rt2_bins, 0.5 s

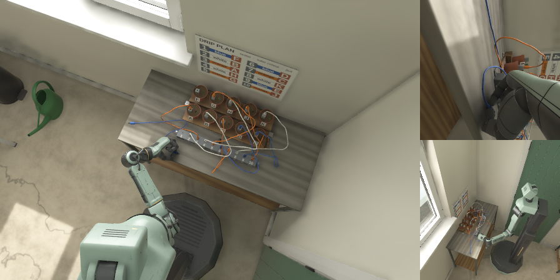R 434 135 9, 3 -72 -69, 100 4 -1, 1, tips 22 41 129, 24 68 131, 8 55 76, -13 52 67. Base. Camera 212 -150 1519, 23 10 -97, 38 -93 0

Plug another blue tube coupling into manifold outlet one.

0 131 132 169 140 114 119 255 128 128 128 128 128 128 128 128 128 128 128 128 128 128 128
